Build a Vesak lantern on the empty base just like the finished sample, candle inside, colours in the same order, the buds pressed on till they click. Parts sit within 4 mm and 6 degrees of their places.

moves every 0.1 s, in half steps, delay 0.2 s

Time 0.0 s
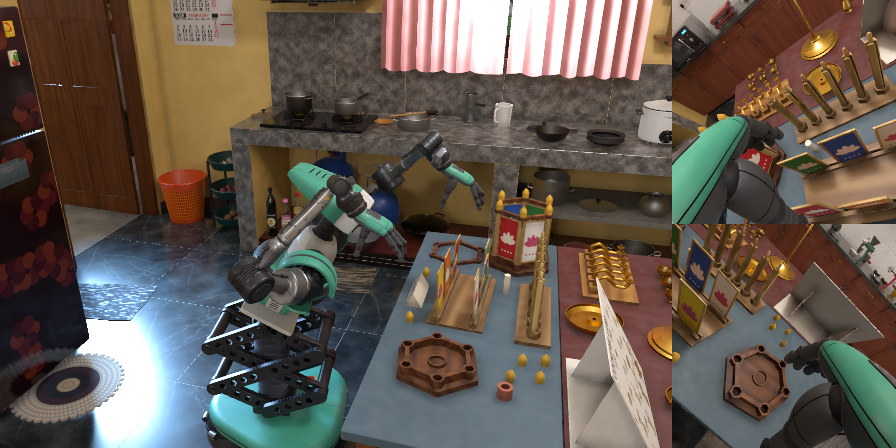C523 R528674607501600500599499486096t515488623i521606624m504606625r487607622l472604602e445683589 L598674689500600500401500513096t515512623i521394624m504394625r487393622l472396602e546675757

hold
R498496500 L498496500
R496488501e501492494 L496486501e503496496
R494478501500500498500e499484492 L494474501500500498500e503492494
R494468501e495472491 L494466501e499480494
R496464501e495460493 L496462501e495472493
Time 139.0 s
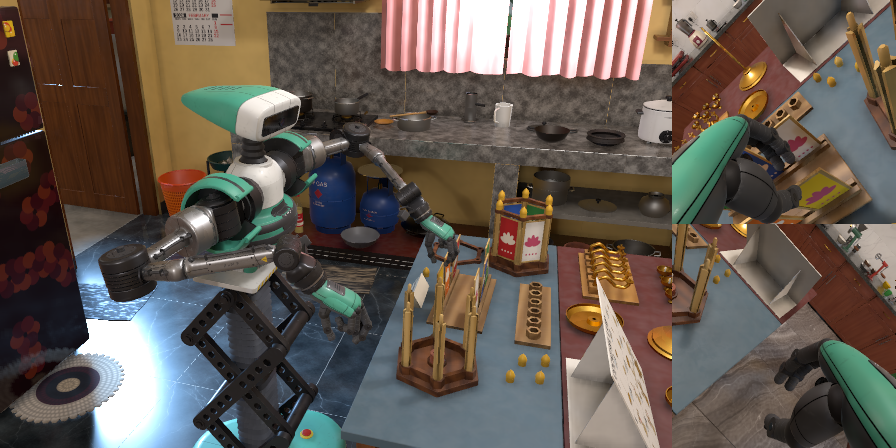C523 R504671509500600500600500494034t515522624i524571625m506571625r490540566l479539560e397637515 L578705654504600499409504541024t515473624i524434625m506434625r490460566l478461559e516634737

hold
L498512500500498500500
L498526500
L498534500500498502500
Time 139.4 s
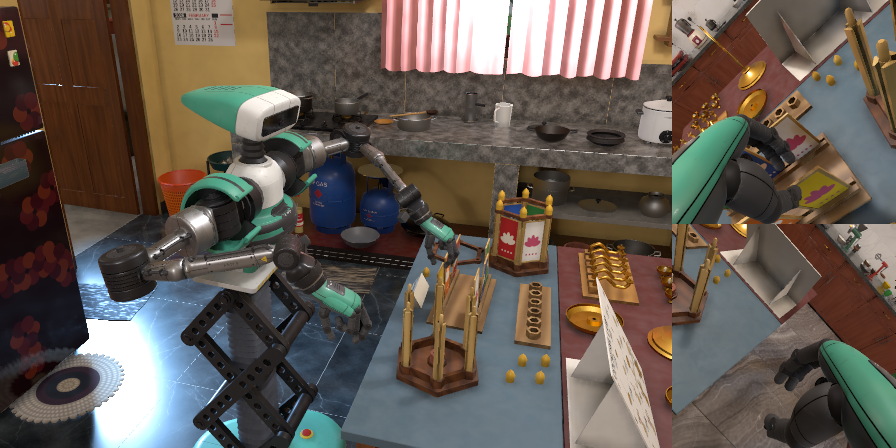C523 R504671509500600500600500494034t515522624i524571625m506571625r490540566l479539560e397637515 L578706654505600499409505541024t515473624i524434625m506434625r490460566l478461559e516635737

L498534500
L498530500
L498522500
L500510500
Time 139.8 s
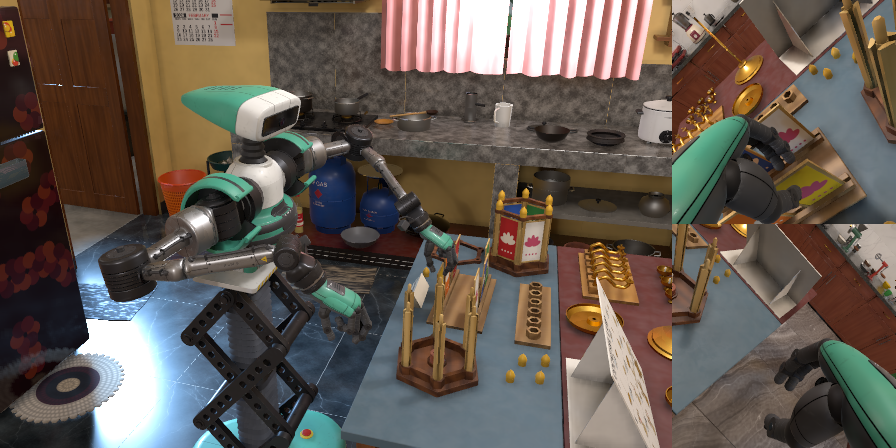C523 R504671509500600500600500494034t515522624i524571625m506571625r490540566l479539560e397637515 L578713654504600499408504540024t515473624i524434625m506434625r490460566l478461559e518637736

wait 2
Lt500497500i499502500m499502500
Lt500497501m499504499
Lt500497501i499502500m499504499
Lt500495500i499503500m499504499
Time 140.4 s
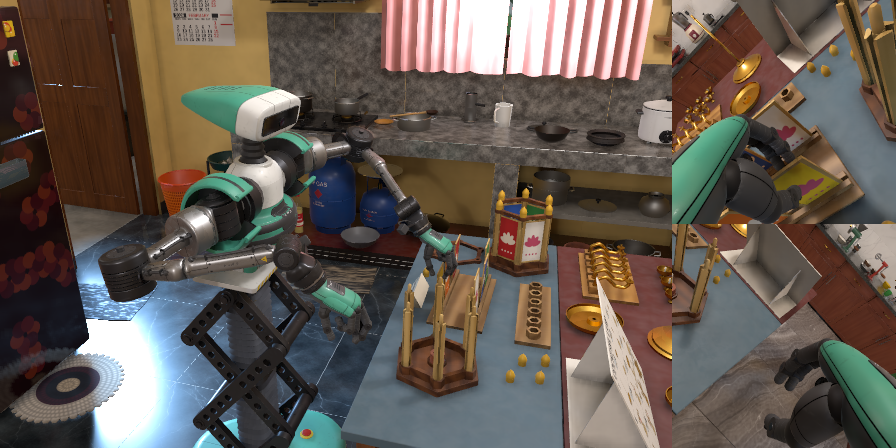C523 R504671509500600500600500494034t515522624i524571625m506571625r490540566l479539560e397637515 L578715654504600499408504540022t515471624i523435625m506435625r490460566l478461559e518637736

Lt500494500i499503500m499504499
Lt501493499i499504499m499504499
Lt501493499i500504499m499504499
Lt501492499i500504499m500504499
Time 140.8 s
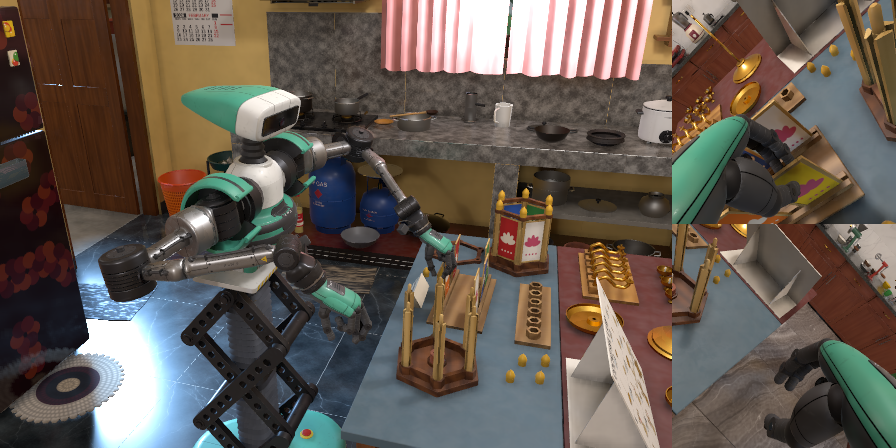C523 R504671509500600500600500494034t515522624i524571625m506571625r490540566l479539560e397637515 L578715654504600499408504540012t515466625i522438625m504440624r490460566l478461559e518637736

Lt501493499m500504499
Li499503499m500504498
Lt501493498i499504499m500504498
Lt500492497m500504498
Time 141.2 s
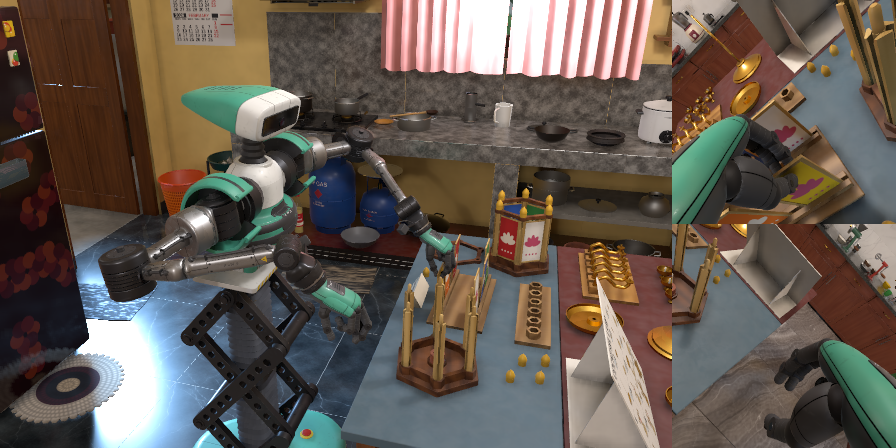C523 R504671509500600500600500494034t515522624i524571625m506571625r490540566l479539560e397637515 L578715654504600499408504540001t516459624i521442624m504444623r490460566l478461559e518637736

L500498500t500491496
L502484500t500490496i500504499m501504498
L504470501500500498500t500489496
L502466500t500489496
L500470500
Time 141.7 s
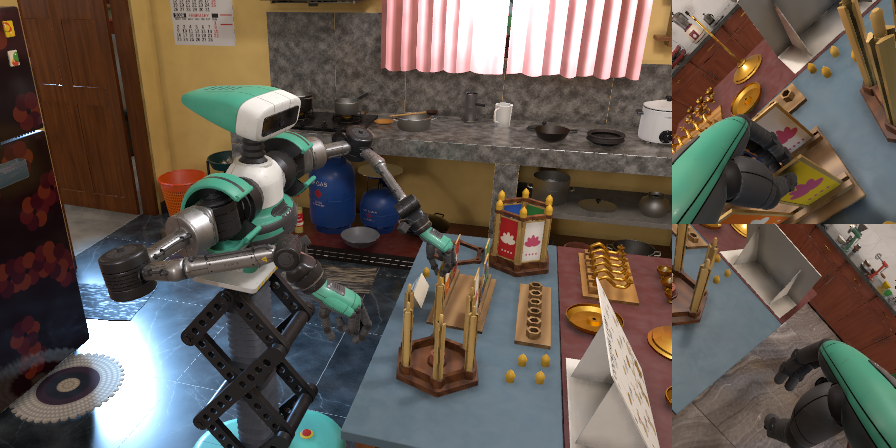C523 R504671509500600500600500494034t515522624i524571625m506571625r490540566l479539560e397637515 L578712654504600499408504540000t516458623i521443625m504444623r490460566l478461559e517637736

L500482500
hold
hold
hold
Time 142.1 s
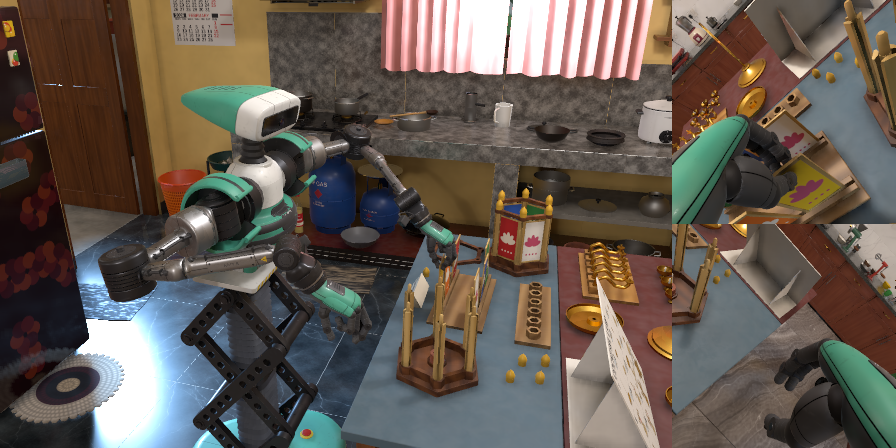C523 R504671509500600500600500494034t515522624i524571625m506571625r490540566l479539560e397637515 L578708654505600499408505540000t516457623i521442625m505444623r490460566l478461559e517636737

hold
L500480500
L500458500
L497436495e493478507
L492424489e495474503
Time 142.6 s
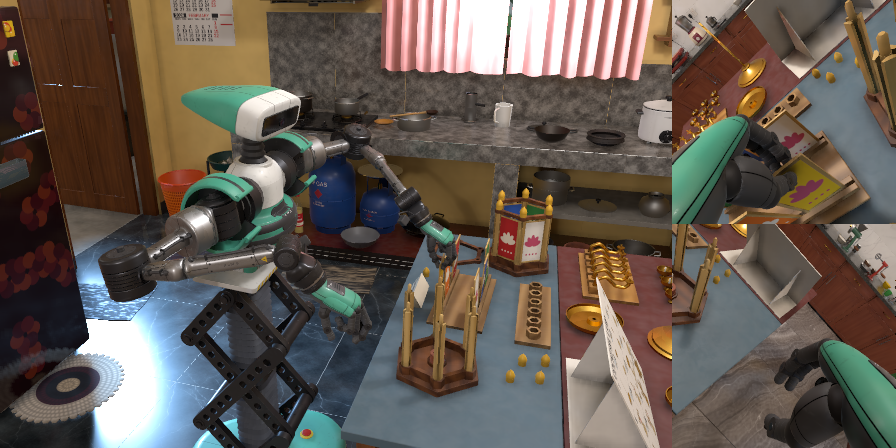C523 R504671509500600500600500494034t515522624i524571625m506571625r490540566l479539560e397637515 L578705654505600499408505540000t516457623i521442625m505444623r490460566l478461559e516635738

L487410476500498500500e503470496
L481404463
L473408448500496502500
L469414437500494502500
